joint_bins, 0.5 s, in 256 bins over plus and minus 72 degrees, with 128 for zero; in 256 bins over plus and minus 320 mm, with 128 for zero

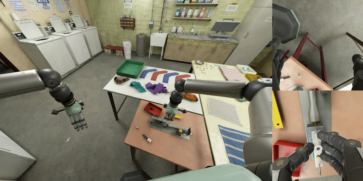R joints 90 56 -113 102 -68 -1 -16, 473 -326 1007, -6 3 -100, -88 48 6, 11, tips 0 -15 145, 23 9 145, 0 14 147, -23 11 145. L joints 112 50 -119 111 -73 8 -17, 497 283 1133, 1 0 -100, 97 26 1, 126, tips 0 76 145, 23 -74 147, 0 -74 147, -23 -74 147. Torso joints 925. Base. Camera 137 -14 1657, 72 -12 -69, -16 -99 0

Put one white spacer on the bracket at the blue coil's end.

125 127 127 125 131 127 127 0 128 128 128 128 128 128 128 128 128 128 128 128 128 128 128 128 128 128 128 255 128 128 128 128 128 128 128 128 128 128 128 128 128 128 128 128
